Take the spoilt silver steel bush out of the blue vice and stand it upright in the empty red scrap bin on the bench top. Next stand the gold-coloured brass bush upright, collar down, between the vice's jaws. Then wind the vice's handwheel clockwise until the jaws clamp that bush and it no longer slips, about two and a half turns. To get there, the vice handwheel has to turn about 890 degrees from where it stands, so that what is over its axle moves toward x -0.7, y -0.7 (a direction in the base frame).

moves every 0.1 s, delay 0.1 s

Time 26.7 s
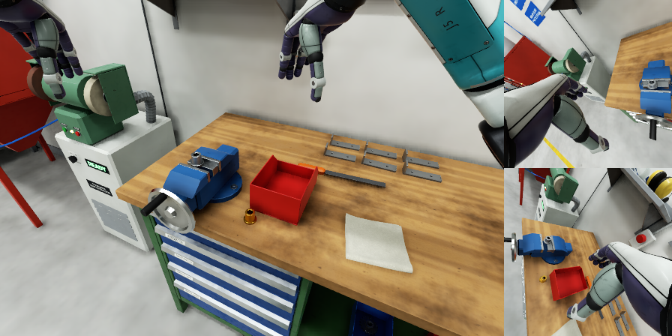C536 R519533359500600500467500594093t515490622i521603619m504605623r487605619l472601598e589537318 L420532359500600500533500406093t515510622i521397619m504395623r487394619l472399598e399535278

hold
R495503503500502500500t500504500i500497501m500496500r500496500l500498501
R487510508500505500500t500507500i500494502m500493500r500493500l500495503e493496504
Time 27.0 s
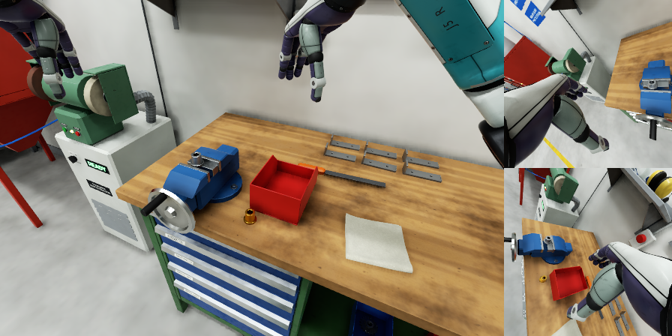C536 R519533360500600500468500595093t515490622i521603619m504605623r487605619l472601598e589537318 L420532359500600500533500406093t515510622i521397619m504395623r487394619l472399598e399535278

R476517514500508500500t500510500i500491503m500490500r500490500l500493504e490490506 L500500499
R469523519500511500500t500511500i500490503m500489500r500489500l500494503e481493510 L500499499
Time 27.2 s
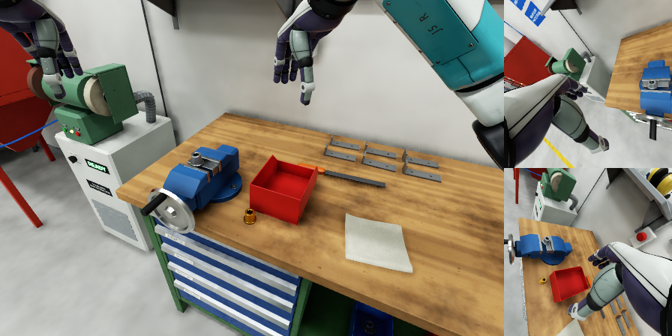C536 R515536362500600500472500596090t515495622i521600620m504600623r488600620l472598600e587537319 L420532359500600500533500406093t515510622i521397619m504395623r487394619l472399598e399535278

R464527522500512500500t500511500i500489502m500489500r500489500l501493503
R462529523501513500500t500511500i500489501m500488500r500489500l501492503
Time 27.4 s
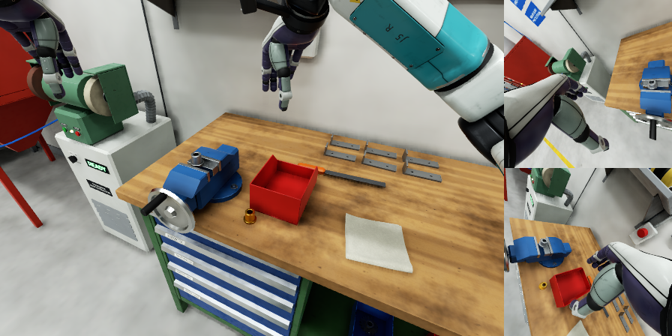C536 R508542367500600499481501598077t515502622i521593622m504593623r488593620l472594602e583535322 L420531359500600500533500406093t515510622i521397619m504395623r487394619l472399598e399535278

R462529523501513500500t500510500i500489501m500488500r500489500l501491503
R462529523501513500500t500508500m500489500r500490500l500491503
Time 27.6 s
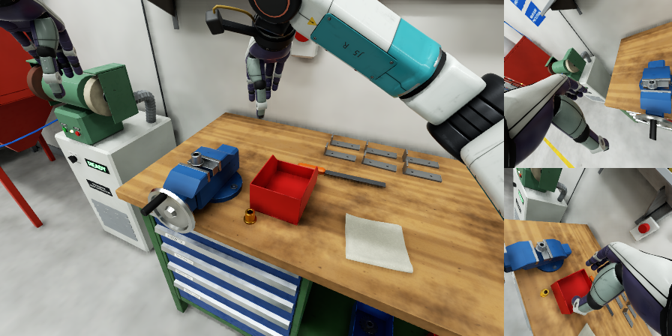C536 R499548372500600500490500600064t515508622i521586623m504586623r488587620l472589604e575536325 L420532359500600500533500406093t515510622i521397619m504395623r487394619l472398598e399535278

R462529523501513500500t500506500i500494500m500495500r500496500l500492502
R462529523501513501500t500505500i500497500m500497500r500496500l500498501e459502507
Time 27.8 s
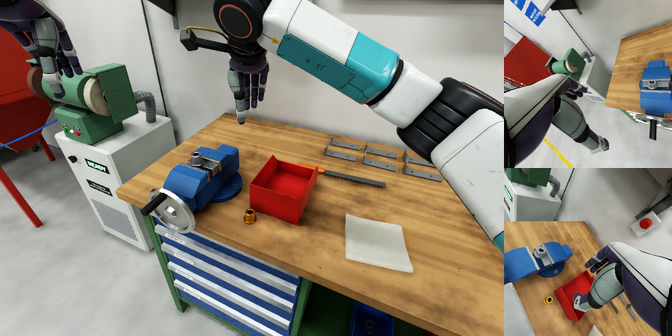C536 R491554377500600500500500600053t515513622i521581623m504580623r488580620l472584606e566538327 L420532359500600500533500406093t515510622i521397619m504395623r487394619l472399598e399535278

R462529523500513501500t500504500l500497501e457498505
R462528523501513500500t500499500i500498500
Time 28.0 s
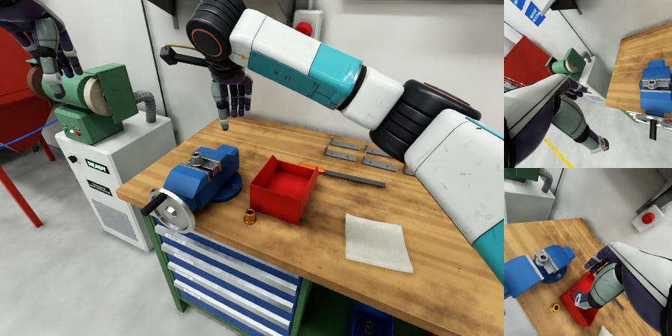C536 R483561382500600499510501599048t515516622i521579623m504579623r488579620l472582606e557539329 L420532359500600500533500406093t515510622i521397619m504395623r487394619l472399598e399535278

R462529523501514500500t500501500m500499500
R463530522501514500500t500502499i500497500m500498500
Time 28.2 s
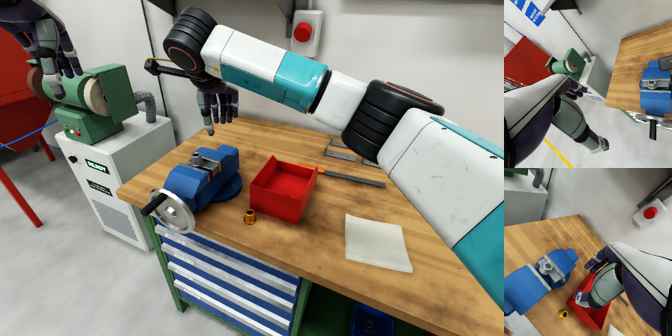C536 R474567387500600499520500598047t515516622i521578623m504578623r488578620l472580607e546538330 L420532359500600500533500406093t515510622i521397619m504395623r487394619l472398598e399535278

R467533520501513500500t501514497i500492499m500495499e446501492
R472536517501512500500t500501500i500499500m500499500e449501488
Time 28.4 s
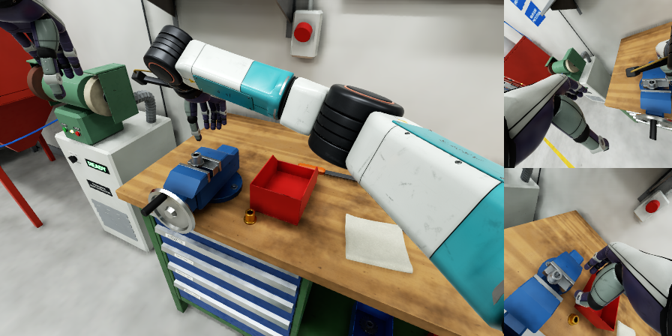C536 R466574392501600499530501595044t515518622i521577623m504577623r488578620l472580607e534539328 L420532359500600500533500406093t515510622i521397619m504395623r487394619l472398598e399535278

R480532512501510501500i500502500m500501500
R488525507501508501500
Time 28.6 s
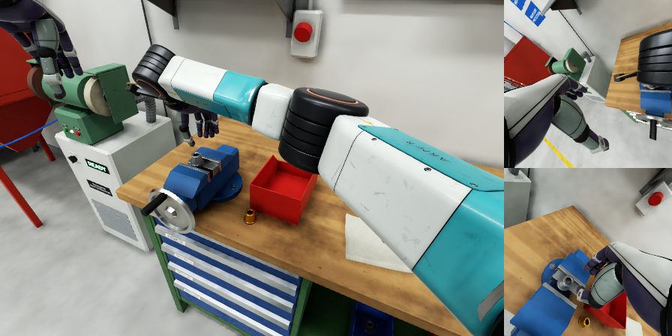C536 R461582396501600499538500592037t515523621i521574623m504575623r488578620l472580607e522539326 L420532359500600500533500406093t515510622i521397619m504395623r487394619l472398598e399535278

R495516503501505500500m500502500
R498507500
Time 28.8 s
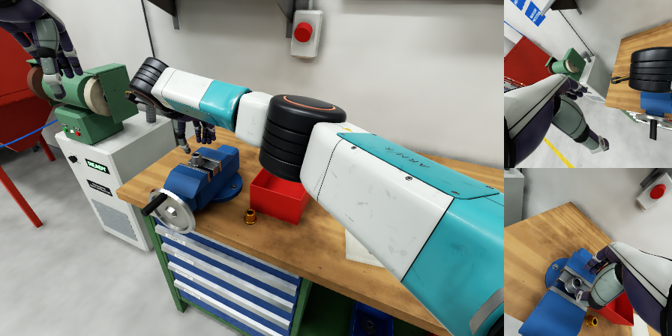C536 R459587397500600500543500590043t515519622i521577623m504577623r488578620l472580607e515540323 L420532359500600500533500406093t515510622i521397619m504395623r487394619l472399598e399535278

Rt500499500
hold
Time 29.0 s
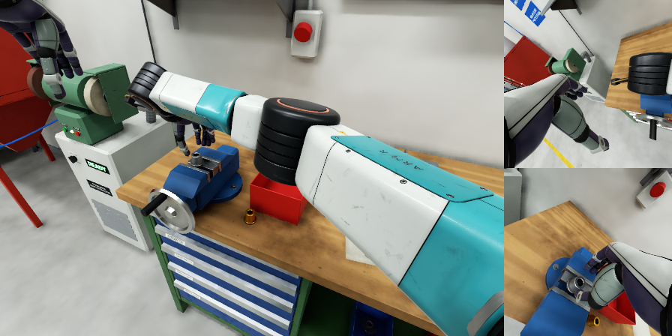C536 R458588397500600500544500590044t515518622i521577623m504578623r488578620l472580607e513541323 L420532359500600500533500406093t515510622i521397619m504395623r487394619l472399598e399535278

Rt500501500i500499500r500499500
R500504500t500504500i500496500m500496500r500495500l500496501
R500511500t500505500i500495500m500495500r500494500l500495501
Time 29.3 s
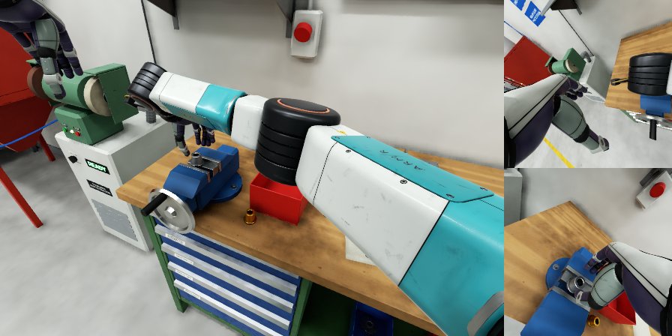C536 R458588397500600500544500590045t515518622i521577623m504578623r488578620l472580607e513541323 L420532359500600500533500406093t515510622i521397619m504395623r487394619l472399598e399535278

R500516499t500505500i500495500m500495500r500494500l500495501
R500517499t500504500i500495500m500495500r500494500l500495500
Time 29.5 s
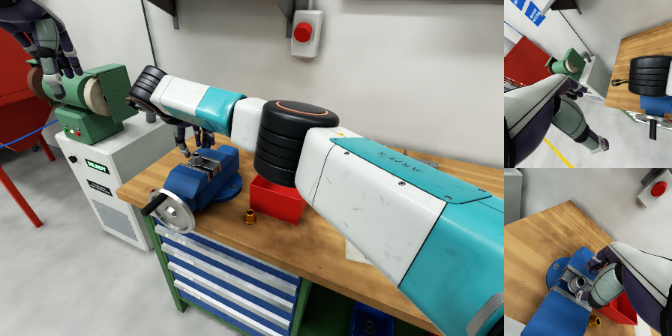C536 R458590397500600500544500590039t515521622i521574623m504575623r488574620l472577607e513542322 L420532359500600500533500406093t515510622i521397619m504395623r487394619l472399598e399535278

R500514500t500504500i500495500m500495500r500494500l500495500
R500508500t500504500i500495500m500495500r500494500l500496500
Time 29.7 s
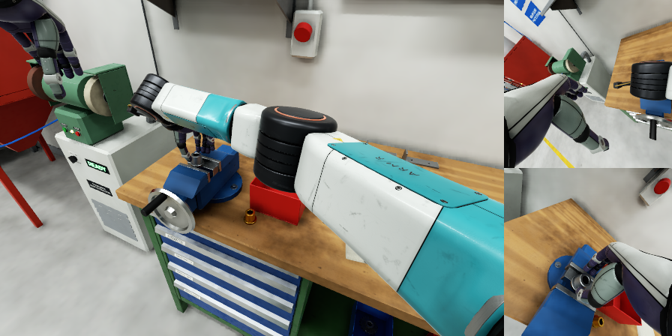C536 R458594397500600500544500590034t515523622i521571623m504572623r488571620l472574608e513544322 L420532359500600500533500406093t515510622i521397619m504395623r487394619l472399598e399535278

R500503500t500504500i500495500m500495500r500494500l500494500
R500501499t500505500i500495500m500495500r500494500l500494500
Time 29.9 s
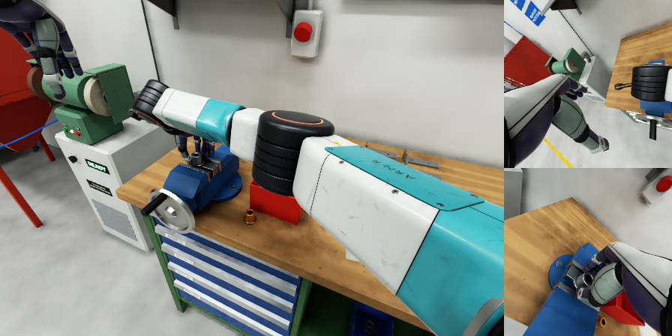C536 R458596397500600500544500590028t515526622i521568623m504569623r488567620l472571608e512545322 L420532359500600500533500406093t515510622i521397619m504395623r487394619l472398598e399535278

Rt500505500i500494499m500495500r500494500l500494500
Rt500501500i500498500m500499500l501495500
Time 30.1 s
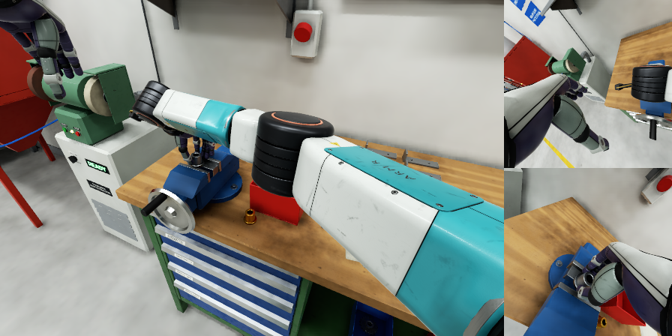C536 R458596397500600500544500590024t515527622i521566623m504566623r488563620l472567608e512545322 L420532359500600500533500406093t515510622i521397619m504395623r487394619l472399598e399535278

Rt501509497i500495499m500498499
Rt502518493i499492498m500497498
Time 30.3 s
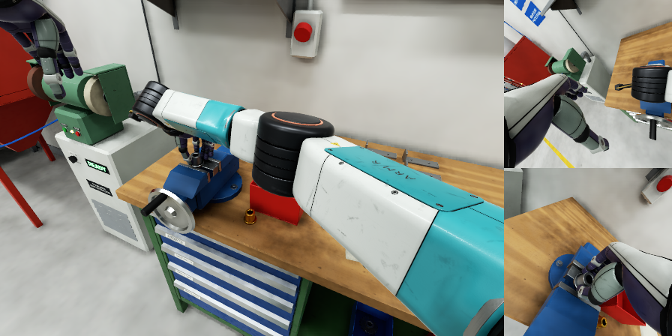C536 R458596397500600500544500590023t515527623i521564623m504565623r488560620l472564608e512545322 L420532359500600500533500406093t515510622i521397619m504395623r487394619l472399598e399535278

Rt502519493i499490498m500495498l500499500
Rt500512496i499493498
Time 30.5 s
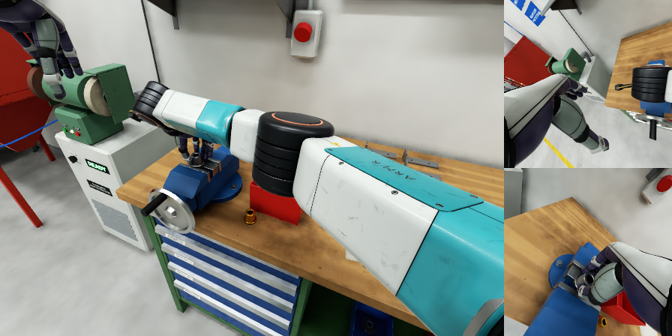C536 R458597397500600500544500590019t516531622i521563623m504566623r488559620l473562608e512545322 L420532359500600500533500406093t515510622i521397619m504395623r487394619l472399598e399535278

Ri500491498m501493498r500499500l500499500
R501499500l500499500
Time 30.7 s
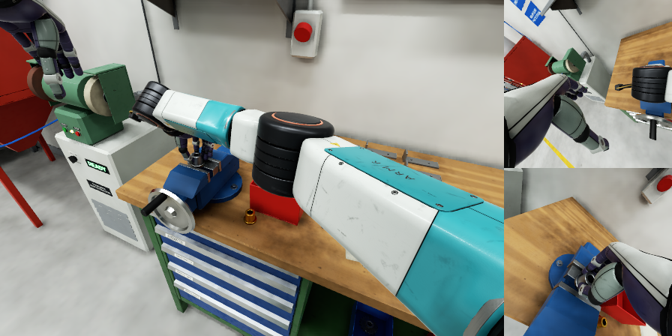C536 R458597397500600500544500590018t516532621i521563623m504566623r488559620l473562608e512545322 L420532359500600500533500406093t515510622i521397619m504395623r487394619l472398598e399535278

hold
hold
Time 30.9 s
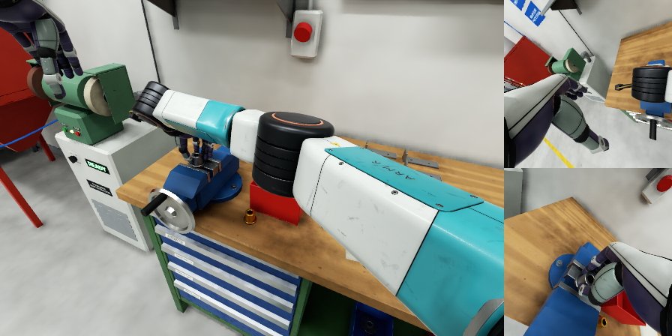C536 R458597397500600500544500590018t515531621i521563623m504566623r488559620l473561608e512545322 L420532359500600500533500406093t515510622i521397619m504395623r487394619l472398598e399535278

hold
hold
hold
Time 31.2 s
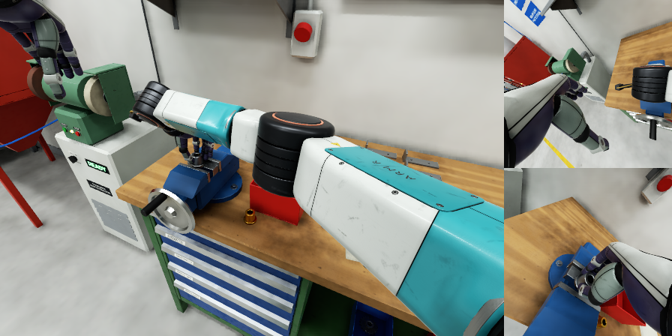C536 R458597397500600500544500590019t515531621i521562623m504566623r488558620l473561608e512545322 L420532359500600500533500406093t515510622i521397619m504395623r487394619l472399598e399535278

R500498499
hold
hold
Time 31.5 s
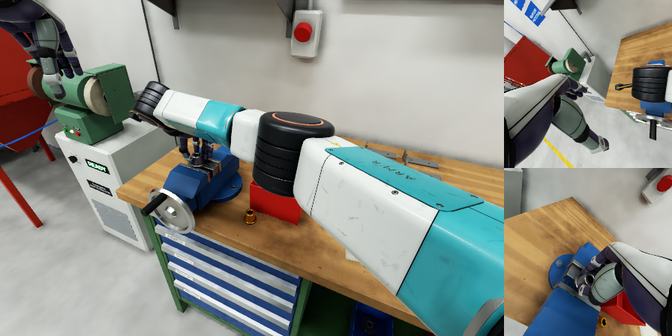C536 R458597397500600500544500590019t515531621i521562623m504566623r488558620l473561608e512545322 L420532359500600500533500406093t515510622i521397619m504395623r487394619l472399598e399535278

R501497499
R501488499
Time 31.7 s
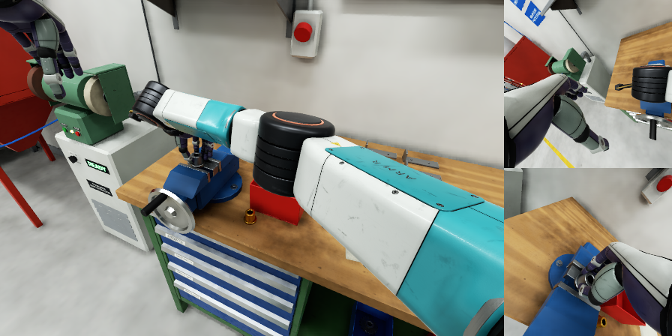C536 R458596397500600500544500590019t515531621i521562623m504566623r488558620l473561608e512545322 L420532359500600500533500406093t515510622i521397619m504395623r487394619l472399598e399535278

R503477500
R516474501
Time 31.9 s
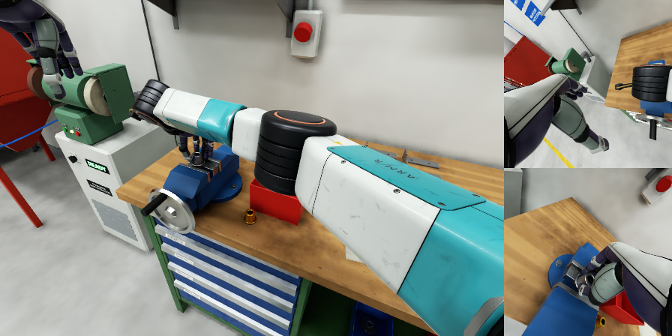C536 R459595397500600500544500590019t515531621i521562623m504566623r488558620l473561608e513544322 L420532359500600500533500406093t515510622i521397619m504395623r487394619l472398598e399535278

R532477502t501513495m500493497
R545488504t502516495i499491498m500492497
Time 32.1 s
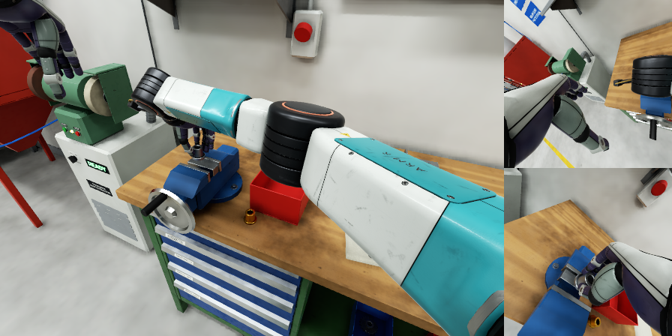C536 R461589397500600500544499590019t515531621i521562623m505566623r488558620l473561608e518542324 L420532359500600500533500406093t515510622i521397619m504395623r487394619l472399598e399535278

R550497505t502518494i499490498e553507509
R551503504m500491497
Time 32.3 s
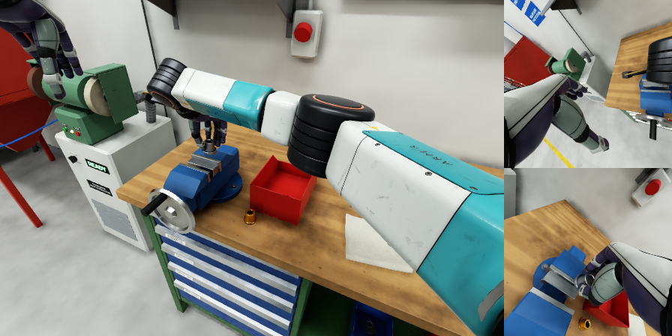C536 R471586398500600501544499590018t515531621i521562623m504565623r488558620l473561608e528541327 L420532359500600500533500406093t515510622i521397619m504395623r487394619l472398598e399535278

R551503503499500500500t502519493
R552502504
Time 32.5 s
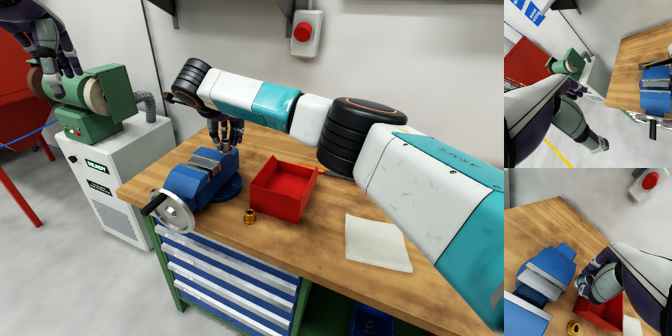C536 R482587399500600501544499590018t515531622i521562623m504565623r488558620l473561608e539544329 L420532359500600500533500406093t515510622i521397619m504395623r487394619l472399598e399535278

R552503504
R550507504
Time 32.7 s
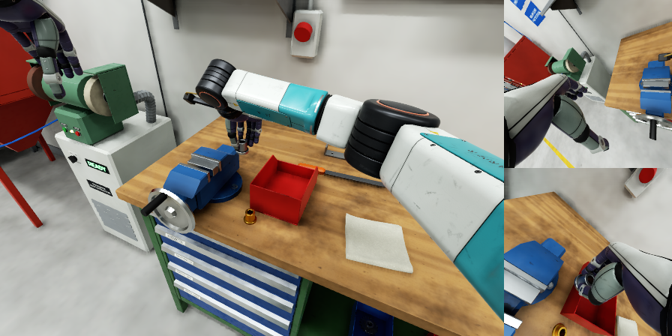C536 R493587400500600500544500590018t515531622i521562623m504565623r488558620l473561608e550544329 L420532359500600500533500406093t515510622i521397619m504395623r487394619l472399598e399535278

R548511504
R542519503
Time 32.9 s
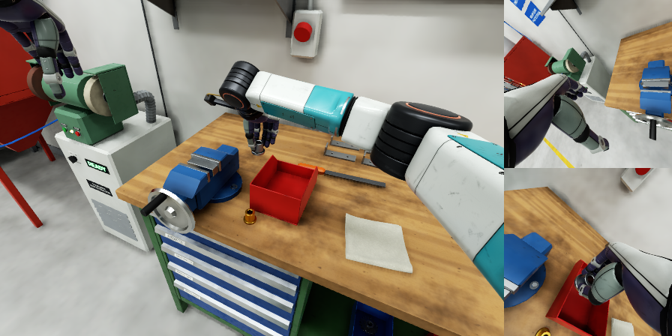C536 R504589401500600500544500590018t515531622i521562623m504565623r488558620l473561608e560545328 L420532359500600500533500406093t515510622i521397619m504395623r487394619l472399598e399535278

R535526502
R524524502
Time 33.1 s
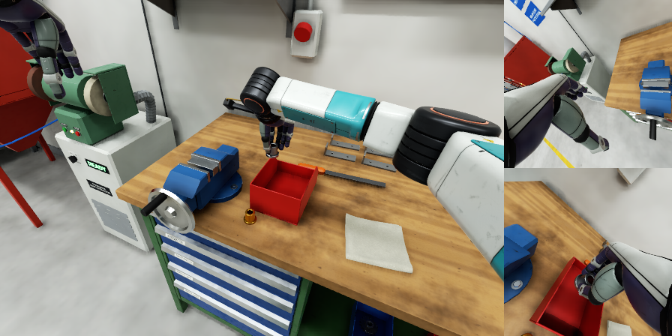C536 R514593402500600500544500590018t515531622i521562623m504565623r488558620l473561608e567546326 L420532359500600500533500406093t515510622i521397619m504395623r487394619l472398598e399535278

R513517501
R505508500
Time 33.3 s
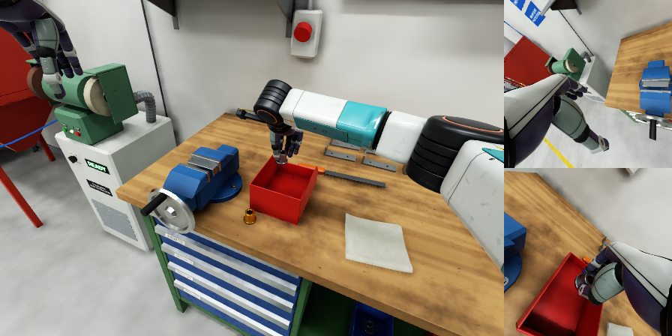C536 R519599402500600500544500590018t515531622i521562623m504565623r488558620l473561608e571549324 L420532359500600500533500406093t515510622i521397619m504395623r487394619l472399598e399535278

R502502499
hold
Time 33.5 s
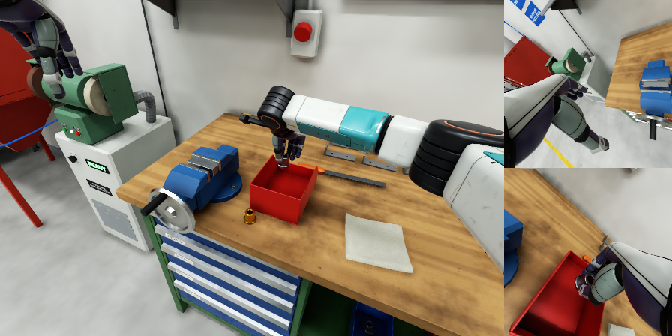C536 R521601403500600500544500590018t515531622i521562623m504565623r488558620l473561608e572550324 L420532359500600500533500406093t515510622i521397619m504395623r487394619l472399598e399535278

hold
R500511500
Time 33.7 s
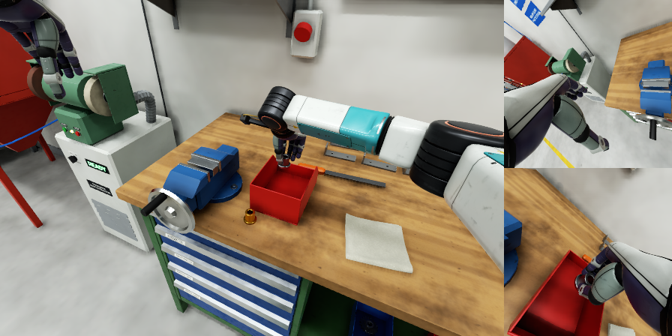C536 R521601403500600500544500590018t515531622i521562623m504565623r488558620l473561608e572550324 L420532359500600500533500406093t515510622i521397619m504395623r487394619l472399598e399535278

R500524500
R500537499
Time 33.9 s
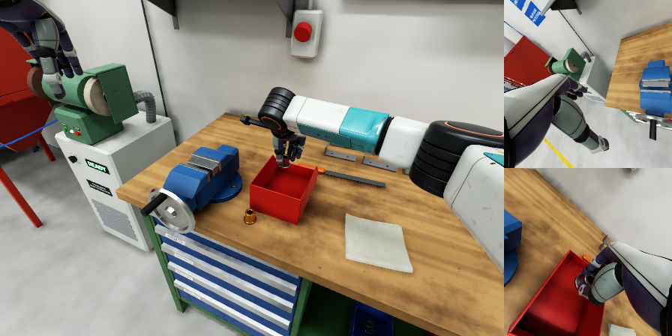C536 R521603403500600500544500590018t515531622i521562623m504565623r488558620l473561608e572550324 L420532359500600500533500406093t515510622i521397619m504395623r487394619l472399598e399535278

R500543499
R500542499e492522496
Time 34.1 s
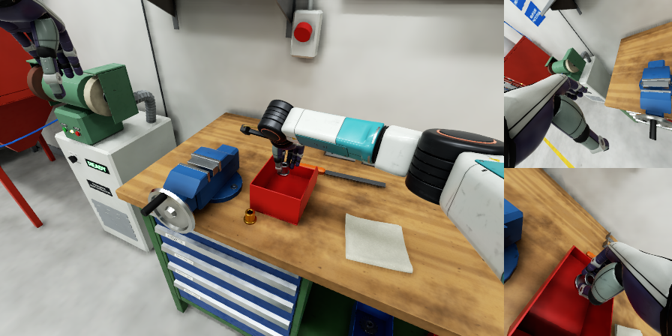C536 R521611403500600500544500590018t515531622i521562623m504565623r488558620l473561608e571554323 L420532359500600500533500406093t515510622i521397619m504395623r487394619l472399598e399535278

R500535500
R500525499
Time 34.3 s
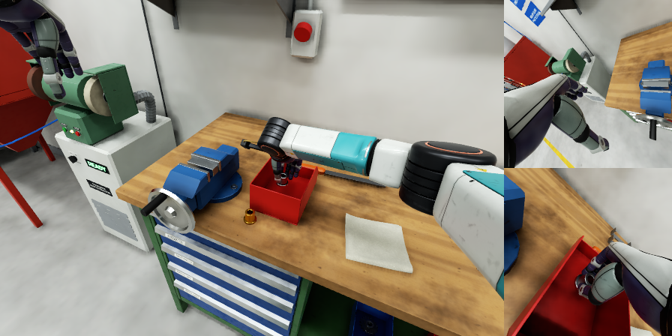C536 R521621403500600500544500590018t515531622i521562623m504565623r488558620l473561608e569558323 L420532359500600500533500406093t515510622i521397619m504395623r487394619l472399598e399535278

R500516499
R500508499
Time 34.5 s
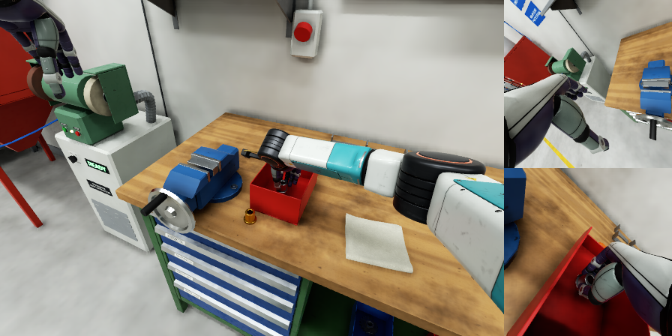C536 R521627403500600500544500590018t515531622i521562623m504565623r488558620l473561608e567561322 L420532359500600500533500406093t515510622i521397619m504395623r487394619l472399598e399535278

hold
hold
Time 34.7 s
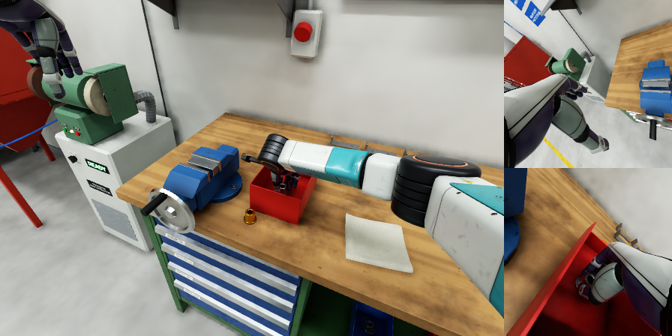C536 R521629403500600500544500590018t515531622i521561623m504565623r488558620l473561608e567562322 L420532359500600500533500406093t515510622i521397619m504395623r487394619l472398598e399535278

hold
Rt500509497i500495499m500495498
R501498500t500501500i500501500m500501500
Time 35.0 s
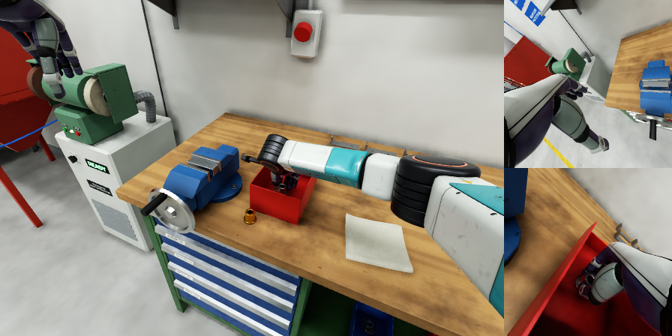C536 R521629403500600500544500590018t515531622i521562623m504565623r488558620l473561608e567562322 L420532359500600500533500406093t515510622i521397619m504395623r487394619l472399598e399535278

Rt500499500r500501500l500501500
R500498500m500501500
